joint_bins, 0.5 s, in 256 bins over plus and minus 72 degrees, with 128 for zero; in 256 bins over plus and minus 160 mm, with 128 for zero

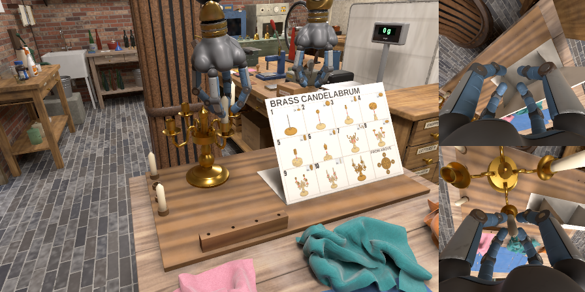R joints 31 85 -102 105 88 -75 17, 611 -19 283, -7 11 -99, 55 84 6, 33, tips 0 -27 179, 27 0 179, 0 26 179, -27 0 179. L joints 69 101 -115 132 81 -64 -19, 485 336 285, 0 0 -100, -15 99 0, 40, tips 0 30 179, 30 0 179, 0 -30 179, -30 0 179. Torso joints 561. Base. Camera 1278 -249 515, -86 27 -44, 32 95 -4

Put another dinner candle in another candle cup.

131 138 136 134 138 122 128 44 128 128 128 128 128 128 128 128 128 128 128 128 128 129 129 128 129 128 128 52 128 128 128 128 128 128 128 128 128 128 128 128 125 128 128 128
